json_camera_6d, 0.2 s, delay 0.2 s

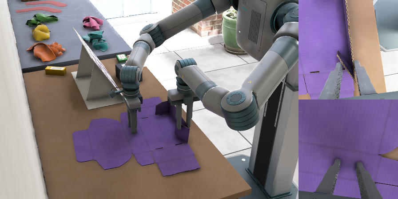R -73 122 1610, 1 85 52, -30 -50 82, 40. L 141 103 1516, 1 85 52, 96 -17 25, 29. Base. Camera 959, -1 -85 -52
{"right": {"position": [-0.073, 0.122, 1.610], "rotation": [-0.955, 0.165, -0.246, -0.296, -0.496, 0.816], "gripper": 0.040}, "left": {"position": [0.141, 0.103, 1.516], "rotation": [-0.296, -0.494, 0.817, 0.955, -0.165, 0.246], "gripper": 0.029}, "base": [0.000, 0.000, 0.000]}

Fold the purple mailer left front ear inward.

{"right": {"position": [-0.072, 0.129, 1.614], "rotation": [-0.956, 0.165, -0.244, -0.295, -0.496, 0.817], "gripper": 0.040}, "left": {"position": [0.117, 0.078, 1.476], "rotation": [-0.520, -0.446, 0.729, 0.854, -0.290, 0.431], "gripper": 0.038}, "base": [0.000, 0.000, 0.000]}
